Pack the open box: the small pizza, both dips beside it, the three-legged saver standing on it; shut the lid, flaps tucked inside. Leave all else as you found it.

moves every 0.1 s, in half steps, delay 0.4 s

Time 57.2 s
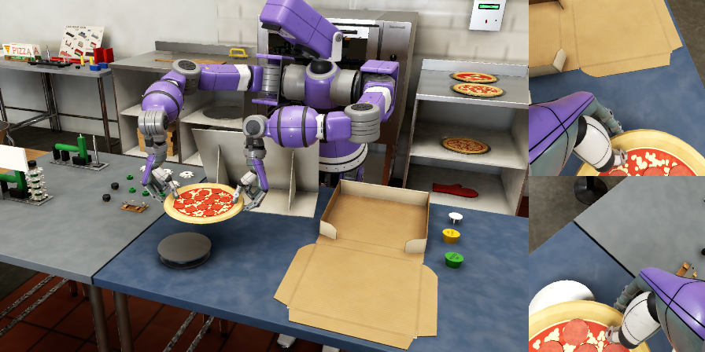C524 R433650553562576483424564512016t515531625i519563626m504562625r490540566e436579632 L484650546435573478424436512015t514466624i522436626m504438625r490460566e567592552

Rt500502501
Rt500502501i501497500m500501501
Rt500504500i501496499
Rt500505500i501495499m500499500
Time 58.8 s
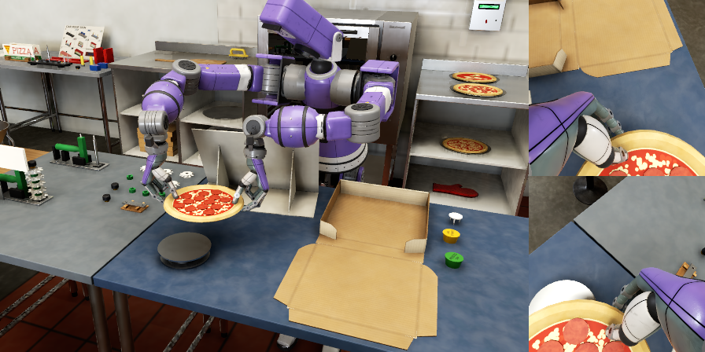C524 R434650553562576483424564512014t515534625i522564627m504563626r490540566e436579632 L484650546435573478424436512014t515465625i522436626m503436625r490460566e567592552

hold
Lt500497499m501503499
Lt500496499m500501499
Lt500495499m500500499
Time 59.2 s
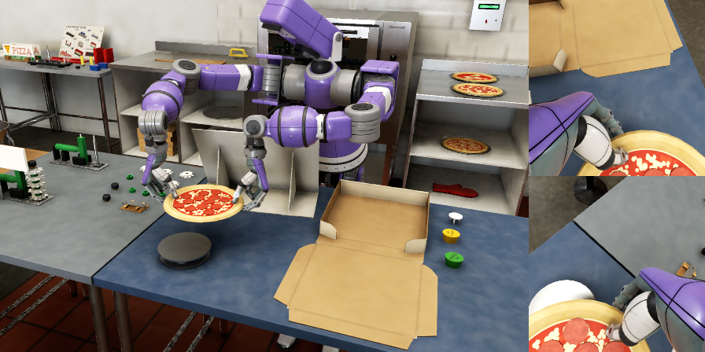C524 R434650553562576483424564512015t515534625i522564627m504563626r490540566e436579632 L484650546435573478424436512015t515467625i522436626m504437626r490460566e567592552

hold
hold
hold
B499500502
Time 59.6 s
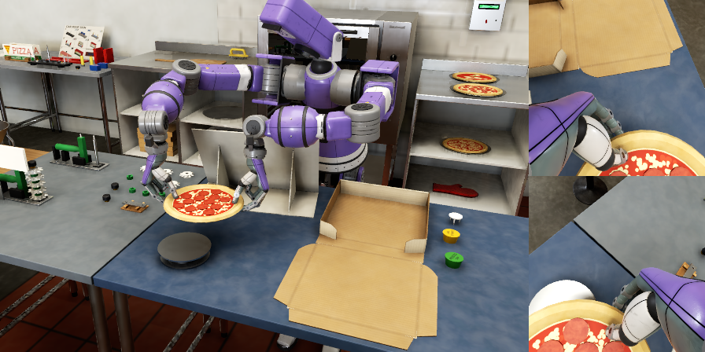C524 R434650553562576483424564512015t515534625i522564627m504563626r490540566e436579632 L484650546435573478424436512014t515466625i522436626m505438626r490460566e567592552

B496500509
B492499518
B489499528
B485499537
B481498546
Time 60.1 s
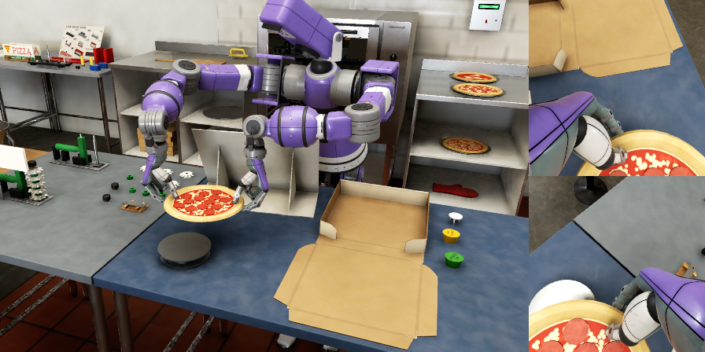C524 R434650553562576483424564512014t515534625i522564627m504563626r490540566e436579632 L484650546435573478424436512014t515465624i522436626m504437626r490460566e567592552

B478498553
B475497560
R499498502 B472497566
B470496572
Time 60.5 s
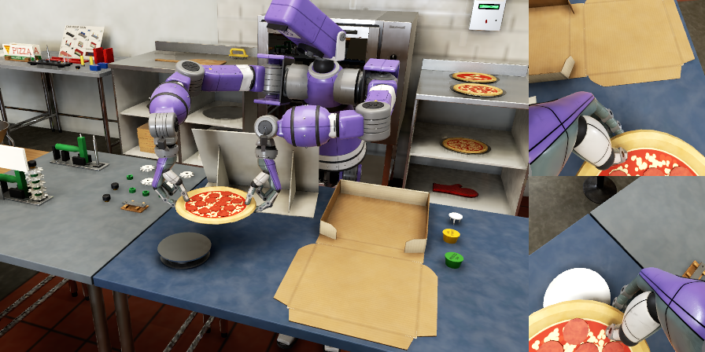C524 R444650548564576488424565505014t515534625i522564627m504563626r490540566e440579626 L495650545437573473423436505014t515465624i522436626m504437626r490460566e577592558

B469496575
B468496577
B466496581
B467496578
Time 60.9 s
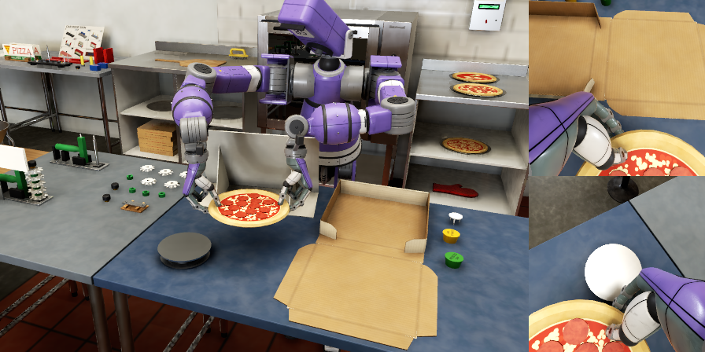C524 R469650540565576500424565492014t515534625i522564627m504563626r490540566e451579616 L520650546443573462424436492014t515465624i522436626m504437626r490460566e598592574

B468495577
B469495575
B470496573
B471497570
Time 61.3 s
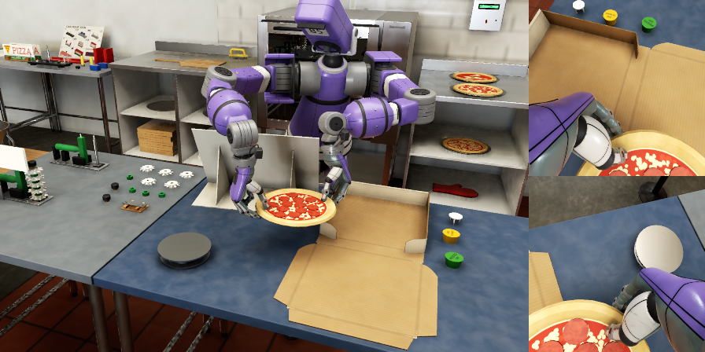C524 R504650537563576515428564474014t515534625i522563627m504563626r490540566e468579607 L552650555454573449428436474014t515465625i522436626m504437626r490460566e621592600

B475497562
B477497556
B480498549
B483499542
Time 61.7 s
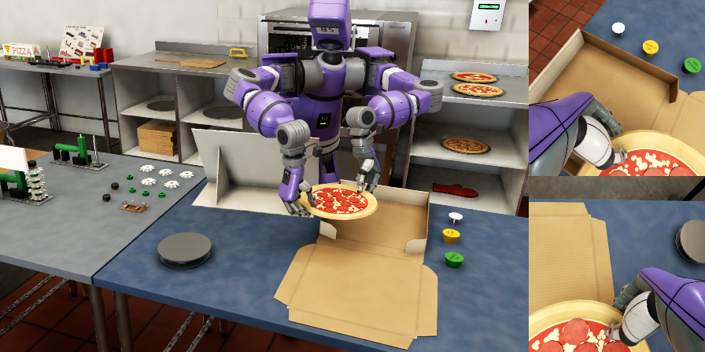C524 R537650542558576530436565458014t515534625i522563627m504563626r490540566e486579601 L579650570467573440436436458014t515465625i522436626m504437626r490460566e636592630

B487499533
B490499523
B494500514
hold
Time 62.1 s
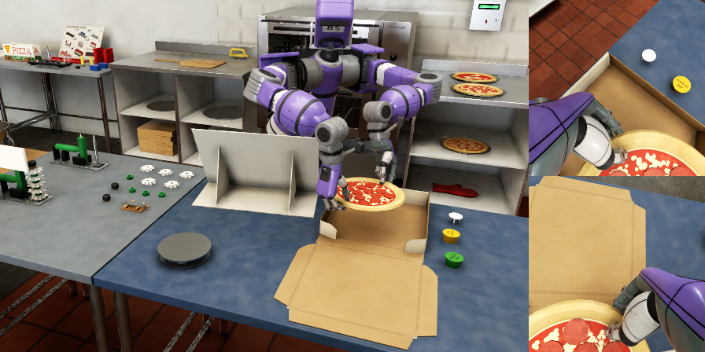C524 R561650550551576539445564447014t515534625i522563627m504563626r490540566e500579600 L597650586478573435445436447014t515465625i522436626m504437626r490460566e643592655

hold
hold
hold
hold
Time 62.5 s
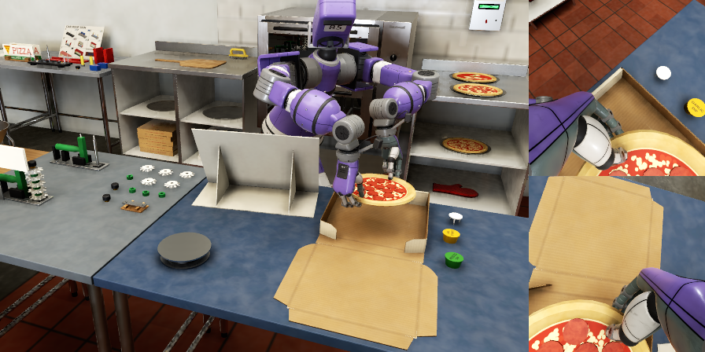C524 R571650555548576543449564443014t515534625i522563627m504563626r490540566e507579600 L605650593483573433449436443014t515465625i522436626m504437626r490460566e645592666

hold
hold
R504514507 L504514507
R509530513 L509530515
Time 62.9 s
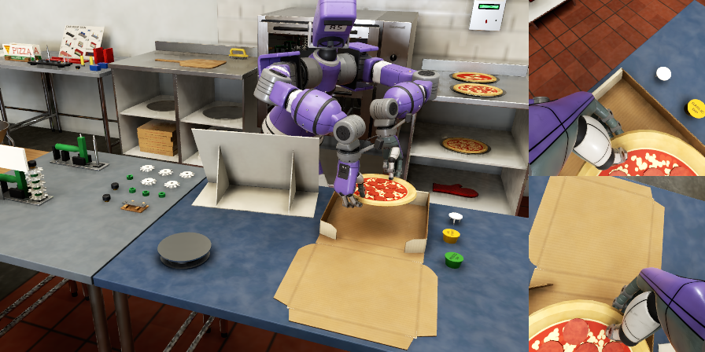C524 R571650555548576543449564443014t515534625i522563627m504563626r490540566e507579600 L605650593483573433449436443014t515465625i522436626m504437626r490460566e645592666

R510540515 L510540515
R511544513 L511544513
R507550512 L507550512
R506552510 L506552510
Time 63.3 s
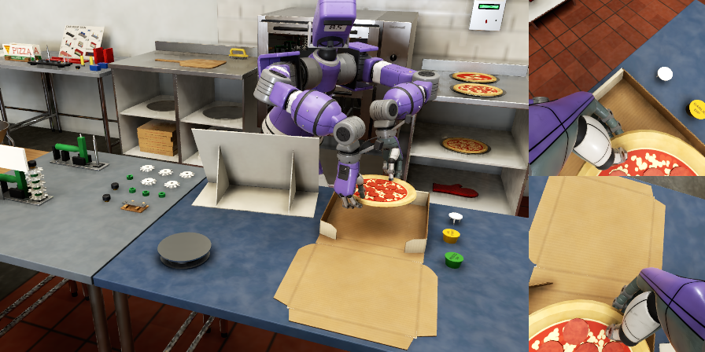C524 R572652556548576543449565443014t515534625i522563627m504563626r490540566e507580600 L605653594483573433449436443014t515465625i522436626m504437626r490460566e645592666

R503548505 L504548507
R501544502 L503542503
R501536502e511512499 L502536501
R500530500e511508499 L499530502
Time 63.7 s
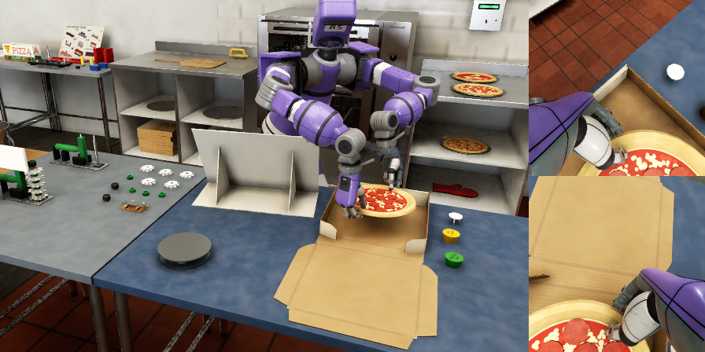C524 R574662559548576543449565443014t515534625i522563627m504563626r490540566e508584599 L607663597483573433449436443014t515465624i522436626m504437626r490460566e647597669

R500522500 L499524502
R500518500 L500518500
R500516500 L500516500
R500514500 L500514500
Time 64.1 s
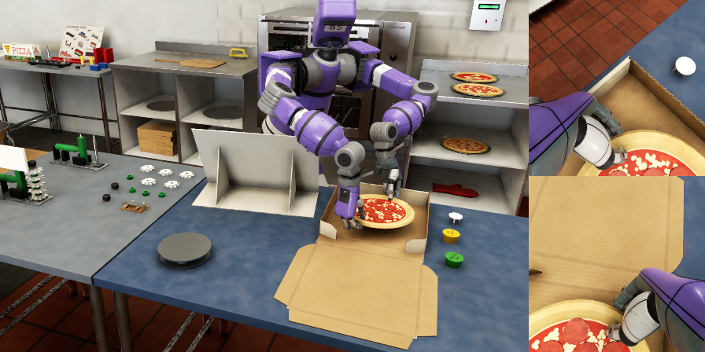C524 R574672560548576543449565443014t515534625i522563627m504563626r490540566e510589599 L608672598483573433449436443014t515465624i522436626m504437626r490460566e647603669

R500506500
R500502500
hold
hold
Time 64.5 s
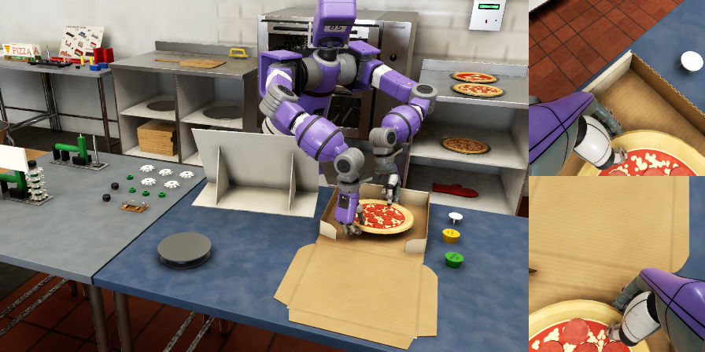C524 R574676560548576543449565443014t515534625i522563627m504563626r490540566e512591599 L608676598483573433449436443014t515465624i522436626m504437626r490460566e646606669

Rt499501500i500496499m500499500 Lt499500500i500503499
R498498499i500499500m500499500 L499496502t499500500i500501500m500501500
R498496499t500499500i500501500m500501500 Lt500501500i500499500m500499500
Ri500501500 L500494500i500499500m500499500
R500496500t500498500i500501500m500502500 L502494501t500502500i500498500m500498500
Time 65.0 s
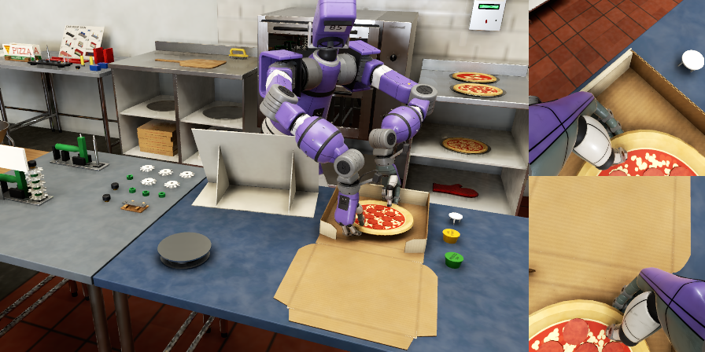C524 R574677560548576543449564443014t515534625i522563627m504563626r490540566e512592599 L608677598483573433449436443014t515465625i522436626m504437626r490460566e646606669

Rt500497500i499502500m500502500 Lt500503500i499498500m500498500
R499498498t500493500i499504499m500505500 L501496502t500507500i499496499m500495499
R499498498t500489499i500508498m501510499 Lt501512500i500492499m501489499
R499498498t500489499i502508497m502510499 L501498502t501511500i501493499m502488498
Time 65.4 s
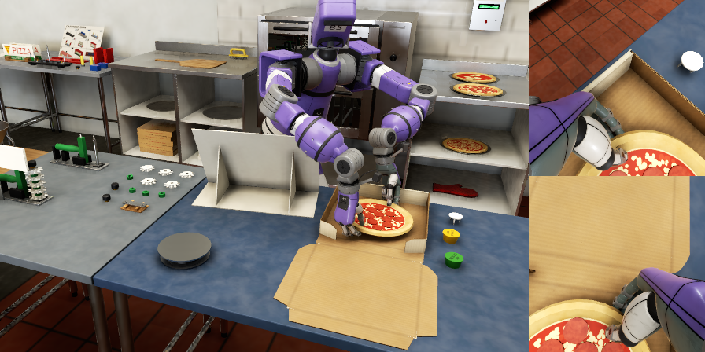C524 R574676560548576543449564443017t515533625i522566627m504565626r490540566e512591599 L608676598483573433449436443017t515466625i523434627m504435626r490460566e646606669

R497498497t500493500i502506499m501507499 Li501496500m501494500
R497500497t500497500i502501499m501503500 L503500503i501500500m501502500
R497500497i501498500m501500500 L503500505
Ri500497501m501497500 L503500505
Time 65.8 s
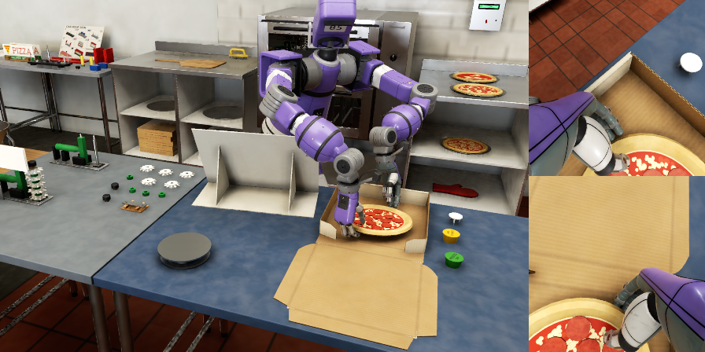C524 R574676559548576543449564443035t515524625i522574626m504573626r490540566e512591599 L608675598483573433449436443035t515476625i522427626m505426625r490460566e646605669

R497500497 L503500503
hold
Rm500499500
hold
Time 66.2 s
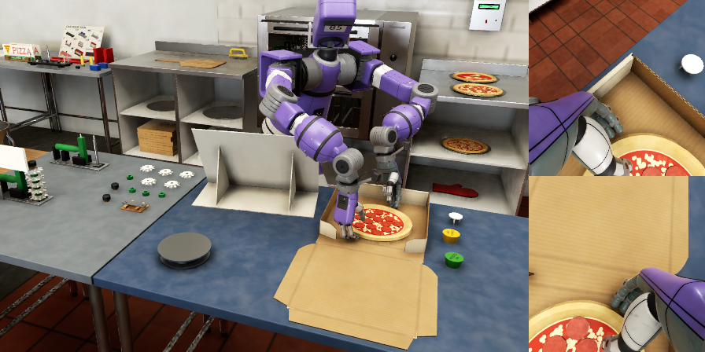C524 R573676559548576543449564443043t515519624i524576625m506578625r490540566e511591599 L609675599483573433449436443040t515480625i523425626m506425625r490460566e647605670

hold
R500502500 L500498500
R500504500 L498496499
R500506500 L498492499
R500506500 L498490499
R500508500 L499490498
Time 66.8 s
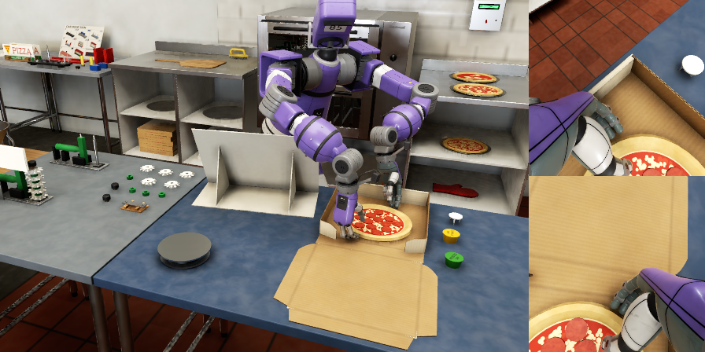C524 R573676558548576543449564443040t515519624i524574626m506575625r490540566e511592599 L609675599483573434449436443040t515480625i523425626m506426625r490460566e647605670

R500500500 L500502500
hold
Rm500502501 L502504501
Rm500502501
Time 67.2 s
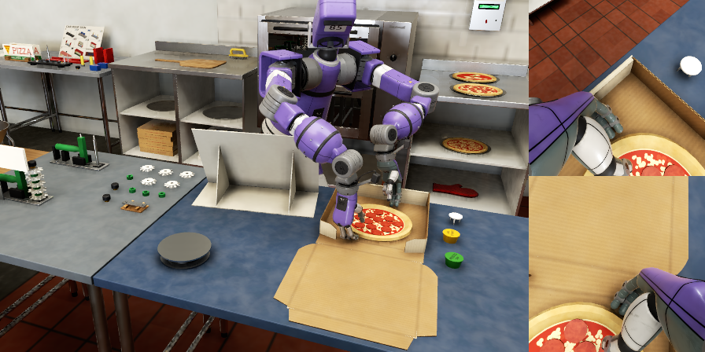C524 R572677558548577543449564443040t515519624i524574626m506573625r490540566e511592599 L609674599483573433449436443040t515480625i523425626m506426625r490460566e647604670

hold
Rm500502500
R502496501 L501494498
R502478501495500505500 L497472495505500495500
R502456499489500510500 L496448493511500490500
R502440501489500510500m500499500 L502436494513502489500
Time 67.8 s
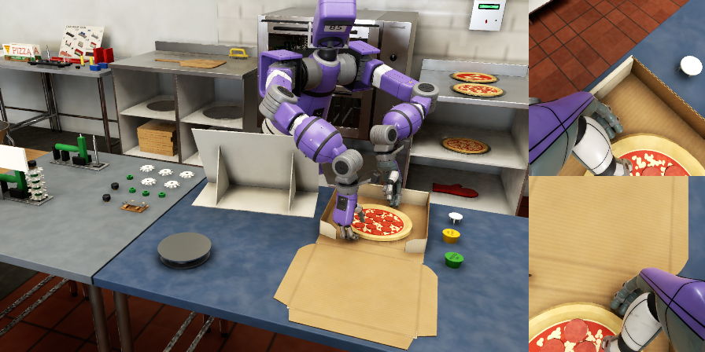C524 R573676558548577543449564443040t515519624i524574626m506574626r490540566e511592599 L609674599483573433449436443040t515480625i523425626m506426625r490460566e647605670

R504432501491500510500 L513436497516508488500
R502420501491500510500e497448503 L532444502518516488500
R502422501491500510500 L552456506519524491500
R502450501 L573470507521534491500
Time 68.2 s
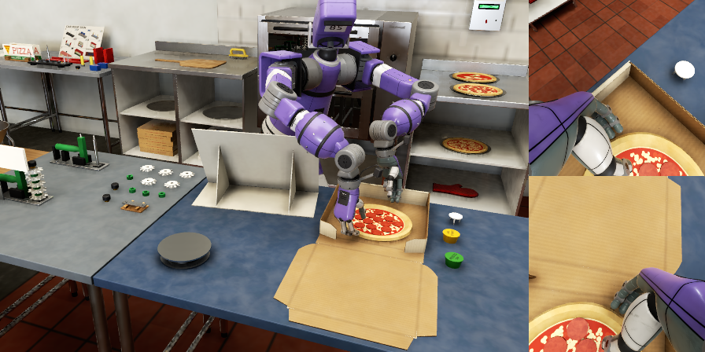C524 R573671558545580540447560440041t515519624i523574626m506576626r490540566e511588599 L609668598486576436447440440040t515480625i523425626m506426625r490460566e646601668

L585488506521542489500
R501500498500498500500 L598500503521546489500
L601504502521548489500
L606506499521550485500
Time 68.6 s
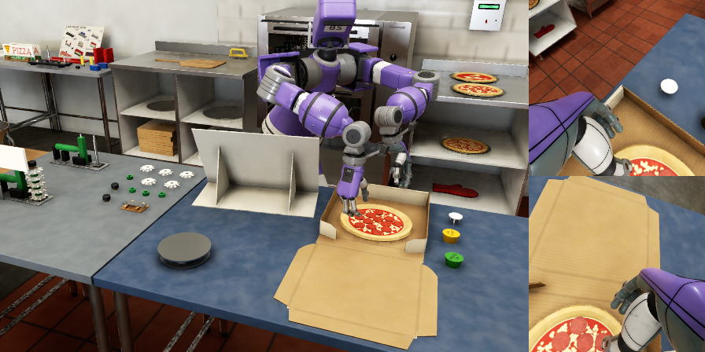C524 R573655558539586533442551436040t515519624i523574626m506575625r490540566e509578600 L615656599486585448435453440040t515480625i523425626m506426625r490460566e647592667

L607508495517550482500
L607508493515548481500
L606506489513548481500
L609506485512548478500
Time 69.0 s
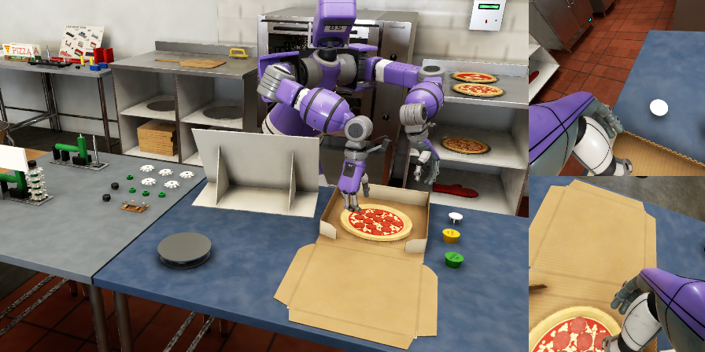C524 R573654558538586533443550435040t515519624i523574626m506575625r490540566e509577600 L636655601479593470415467460040t515480625i523425626m506426625r490460566e653588673

L612508484510548478500
L608510481508548477500
L602508481506544479500
L561504489502526486500
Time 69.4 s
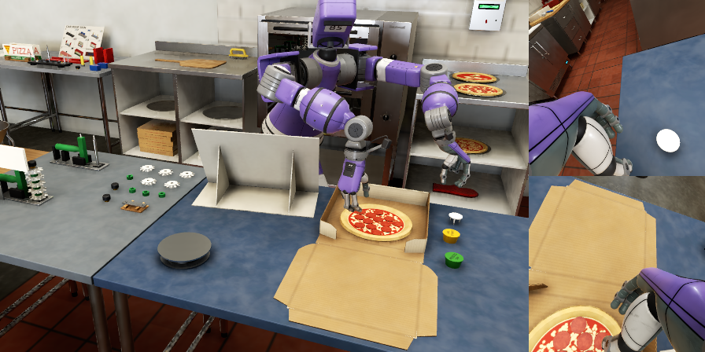C524 R573653558539586533443550435040t515519624i523574626m506575625r490540566e509577600 L660657601484598489402483491040t515480625i523425626m506426625r490460566e656588676

L518502496
hold
hold
hold
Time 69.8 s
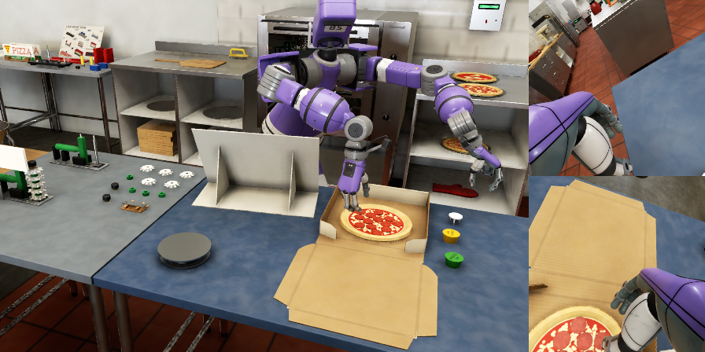C524 R573654558539586533443550435040t515519624i523574626m506575625r490540566e509577600 L684659597497600500403497525040t515480625i523425626m506426625r490460566e657590677

hold
B502500496
B507501484
B513501469
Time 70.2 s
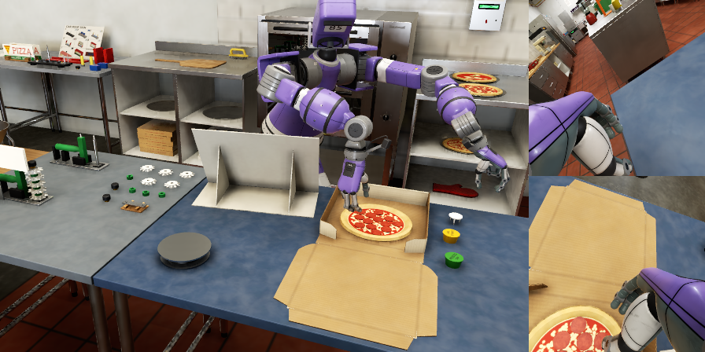C524 R573653558539586533443550435040t515519624i523574626m506575625r490540566e509577600 L686659597500600500404500528040t515480625i523425626m506426625r490460566e657590677

B519501455
B524501444
B528501435
B530501431
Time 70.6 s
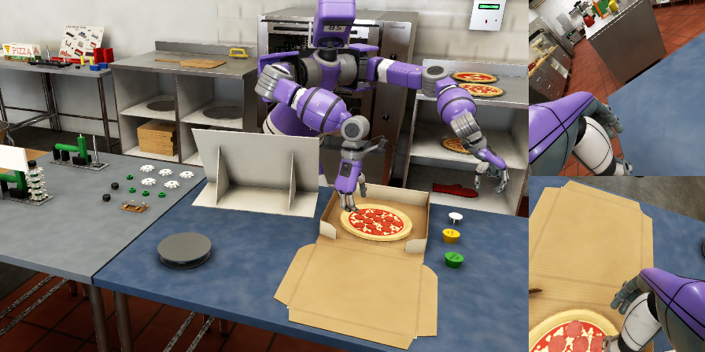C524 R569653556540586531441550437040t515519624i523574626m506575625r490540566e508577600 L683659591500600500405500531040t515480625i523425626m506426625r490460566e657590674

B530502430
B529502433
R499500502 B526501440
B520501452
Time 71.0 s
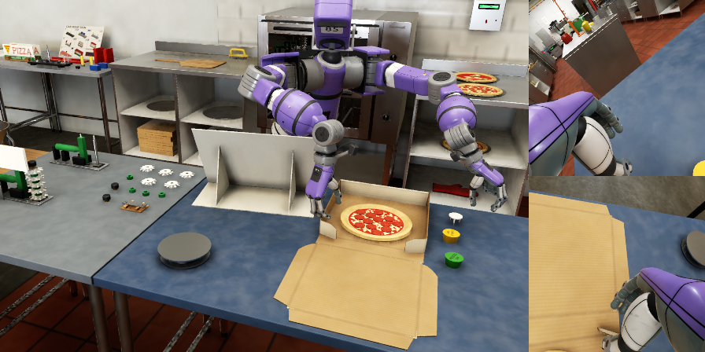C524 R546653545545586524430550449040t515519624i523574626m506575625r490540566e495577600 L665659560500600500412500548040t515480625i523425626m506426625r490460566e654590649

B515501464
B509500478
hold
hold
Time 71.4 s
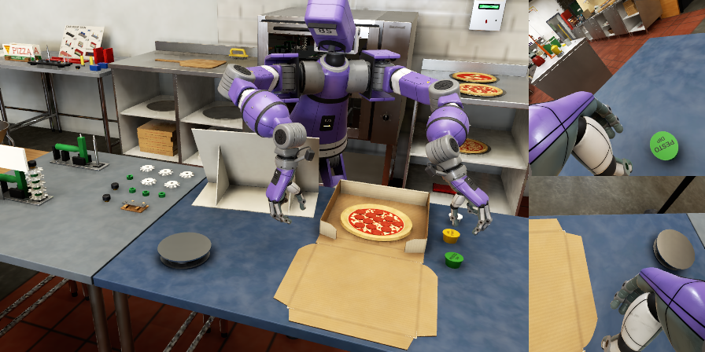C524 R520654539548586515422550463040t515519624i523574626m506575625r490540566e479577603 L639659530500600500423500564040t515480625i523425626m506426625r490460566e645590618

hold
hold
hold
hold
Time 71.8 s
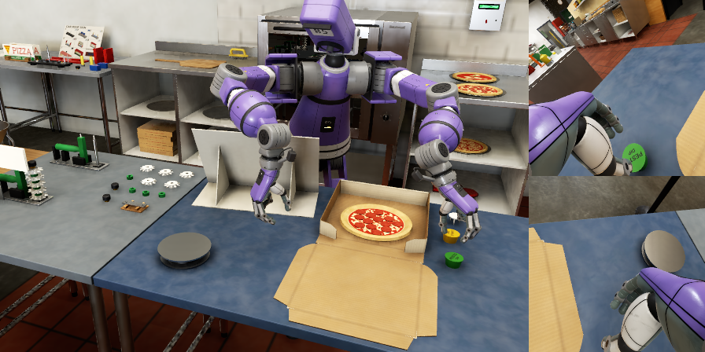C524 R512654538549586512420550468040t515519624i523574626m506575625r490540566e473577605 L630659523500600500427500568040t515480625i523425626m506426625r490460566e640590607

hold
hold
L511500497t500504500i500498500m500497500
L518500494500498500500t500509500i500492500m500491500
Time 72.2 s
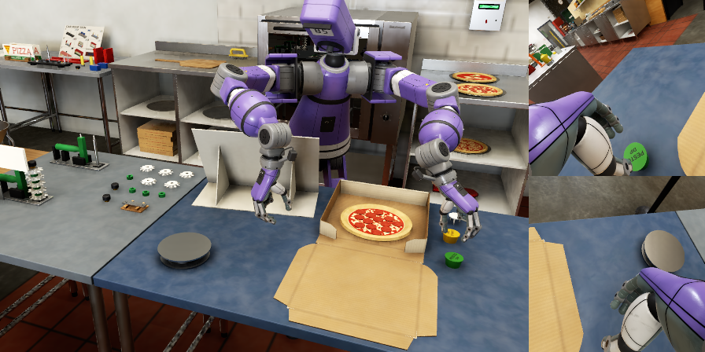C524 R512654538549586512420550468040t515519624i523574626m506575625r490540566e474577605 L631659523500600500427500568040t515480625i523425626m506426625r490460566e641590608

L515500498t500514500i500487500m500486500
Lt500513500i500488500m500488500
Li500493499
hold
L498506499
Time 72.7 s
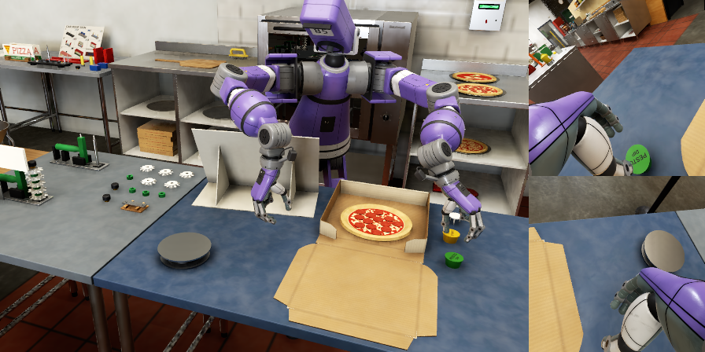C524 R512654538549586512420550468040t515519624i523574626m506575625r490540566e474577604 L633659522500600500426500568047t515484625i523422626m506422625r490460566e641590608

L500532500
L500558500
L501566498
L501558498
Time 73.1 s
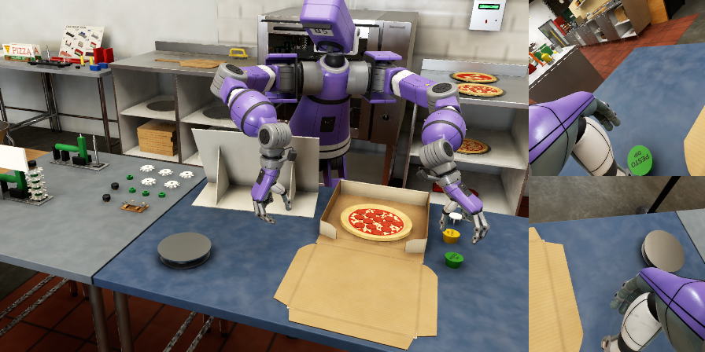C524 R512654538549586512420550468040t515519624i523574626m506575625r490540566e474577604 L633659522500600500426500567071t515497625i523411625m506410625r490460566e641590608

L500554500
L499550502
L500528500
L500510500
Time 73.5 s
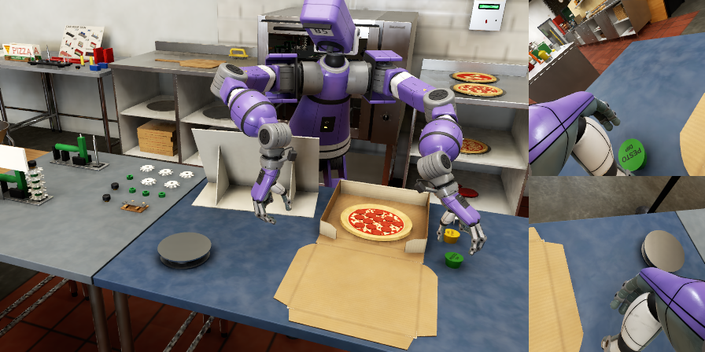C524 R512654538549586512420550468040t515519624i523574626m506575625r490540566e474577604 L633669522500600500426500567072t515497625i523410625m506410625r490460566e638596607

hold
hold
Lt500498500i500504500m500503500
Lt500496500i500506500m500505500
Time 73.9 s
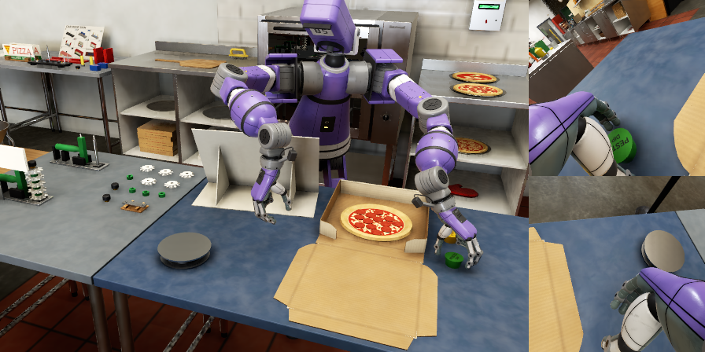C524 R512654538549586512420550468040t515519624i523574626m506575625r490540566e474577604 L633679522500600500426500567072t515497625i523410625m506410625r490460566e635602607

Li500506500m500505500
Lt500497500i500506500m500505500
Lt500497500i500505500m500505500
Lt500497500i500505500m500505500
Lt500496500i500505500m500505500
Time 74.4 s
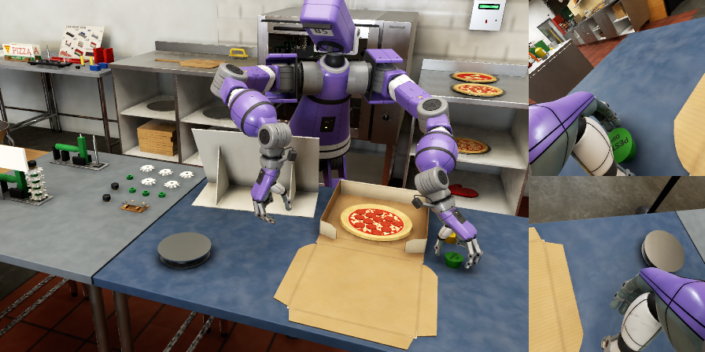C524 R512654538549586512420550468040t515519624i523574626m506575625r490540566e474577604 L633679522500600500426500567067t515495625i523414625m506413625r490460566e635603607

Lt500496500i500505500m500505500
Lt500496500i500504500m500505500
Lt500496500i500504500m500505500
Lt500495500i500504500m500505500
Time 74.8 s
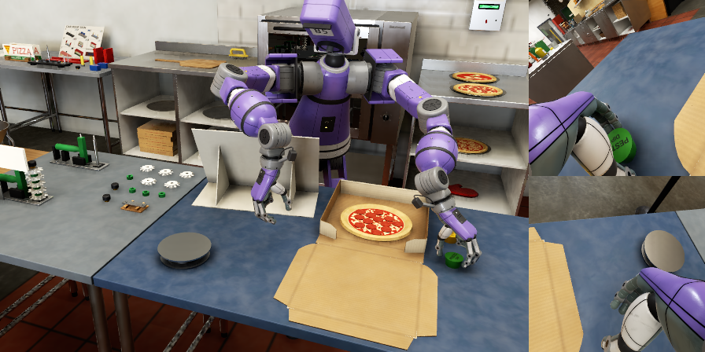C524 R512654538549586512420550468040t515519624i523574626m506575625r490540566e474577604 L633679522500600500426500567057t515492625i523421625m506419625r490460566e635603607

Lt500495500i500504500m500505500
Lt499500500i500504500m500505500
Lt500497499i500501500m500501499
Lt500491499i500501500m500502499r500499498
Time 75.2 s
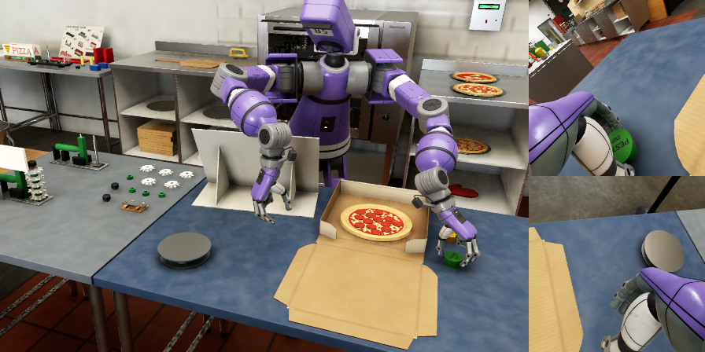C524 R512654538549586512420550468040t515519624i523574626m506575625r490540566e474577604 L633679522500600500426500567046t515487625i523426625m506426625r490460566e635603607

Lt501486498i500503499m500503498r500500497
L500494500m500505499
L500470500t501488498i499507498m500507498r500500497
L501446504500498500500i499507499r500500497
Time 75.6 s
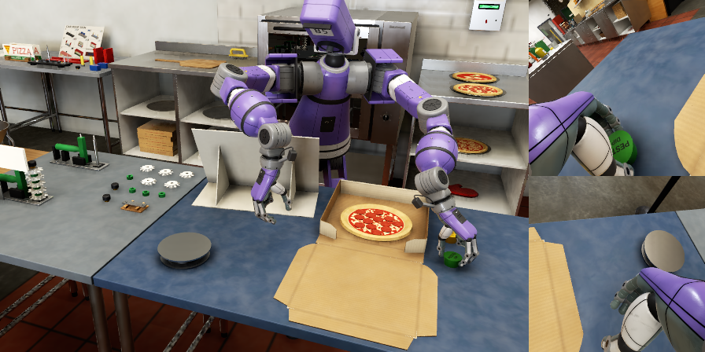C524 R512654538549586512420550468040t515519624i523574626m506575625r490540566e474577604 L633679522500600500426500567042t515486625i524429625m506429626r490460566e635603607

L497434518500496500500
L495434534500494500500r500499497
L493448558500488500500
L489468582502484501500
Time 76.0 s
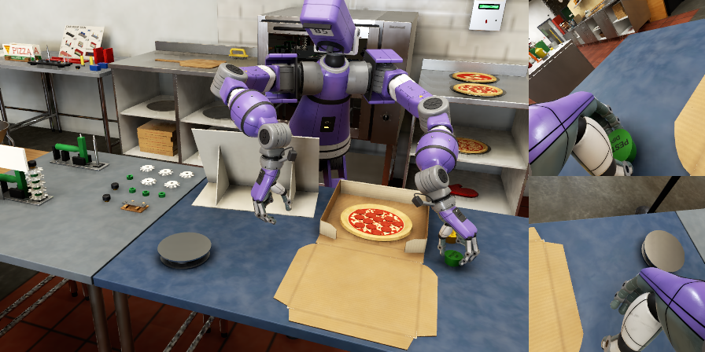C524 R512654538549586512420550468040t515519624i523574626m506575625r490540566e474577604 L633678522500600500426500567040t515483624i524428625m506428625r490460563e636601607

L486482602502480501500r500499497
L484492614502478501500
L482498622502476501500
L483498620504476501500e531488523
